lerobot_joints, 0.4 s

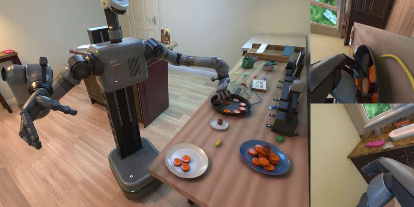R joints -11 53 48 131 -126 76 -85, 488 -390 292, 78 43 -46, 44 -89 -9, 96, tips 17 -13 122, 29 106 123, 6 107 125, -18 107 121. L joints -23 57 25 112 102 -57 -97, 481 455 23, 63 7 -77, -24 96 -12, 28, tips 16 -16 124, 26 -77 125, 6 -44 74, -13 -40 67. Torso joints 619. Camera 953 -345 576, -71 44 -54, 56 82 -7
{"right_j1.pos": -10.9, "right_j2.pos": 53.4, "right_j3.pos": 47.8, "right_j4.pos": 131.1, "right_j5.pos": -125.7, "right_j6.pos": 76.1, "right_j7.pos": -85.2, "right_grip.pos": 100, "right_thumb_x.pos": 16.8, "right_thumb_y.pos": -12.7, "right_thumb_z.pos": 121.9, "right_index_x.pos": 29.1, "right_index_y.pos": 106.0, "right_index_z.pos": 123.5, "right_middle_x.pos": 5.6, "right_middle_y.pos": 107.0, "right_middle_z.pos": 124.6, "right_ring_x.pos": -18.0, "right_ring_y.pos": 106.8, "right_ring_z.pos": 121.1, "left_j1.pos": -23.5, "left_j2.pos": 57.0, "left_j3.pos": 25.1, "left_j4.pos": 112.2, "left_j5.pos": 102.1, "left_j6.pos": -57.2, "left_j7.pos": -96.6, "left_grip.pos": 29, "left_thumb_x.pos": 15.7, "left_thumb_y.pos": -15.7, "left_thumb_z.pos": 123.8, "left_index_x.pos": 26.3, "left_index_y.pos": -77.1, "left_index_z.pos": 124.7, "left_middle_x.pos": 5.6, "left_middle_y.pos": -44.0, "left_middle_z.pos": 74.4, "left_ring_x.pos": -13.1, "left_ring_y.pos": -40.2, "left_ring_z.pos": 66.6, "t1.pos": 619.4}

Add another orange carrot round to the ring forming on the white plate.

{"right_j1.pos": -10.8, "right_j2.pos": 53.5, "right_j3.pos": 47.7, "right_j4.pos": 131.1, "right_j5.pos": -125.7, "right_j6.pos": 76.1, "right_j7.pos": -85.1, "right_grip.pos": 100, "right_thumb_x.pos": 16.8, "right_thumb_y.pos": -12.7, "right_thumb_z.pos": 121.9, "right_index_x.pos": 29.1, "right_index_y.pos": 105.9, "right_index_z.pos": 123.5, "right_middle_x.pos": 5.6, "right_middle_y.pos": 107.0, "right_middle_z.pos": 124.6, "right_ring_x.pos": -18.0, "right_ring_y.pos": 106.8, "right_ring_z.pos": 121.1, "left_j1.pos": -23.4, "left_j2.pos": 57.0, "left_j3.pos": 24.9, "left_j4.pos": 112.0, "left_j5.pos": 102.1, "left_j6.pos": -57.2, "left_j7.pos": -96.7, "left_grip.pos": 22, "left_thumb_x.pos": 16.9, "left_thumb_y.pos": -20.7, "left_thumb_z.pos": 123.8, "left_index_x.pos": 26.3, "left_index_y.pos": -73.1, "left_index_z.pos": 124.7, "left_middle_x.pos": 5.6, "left_middle_y.pos": -44.0, "left_middle_z.pos": 74.6, "left_ring_x.pos": -13.2, "left_ring_y.pos": -40.2, "left_ring_z.pos": 66.7, "t1.pos": 619.4}
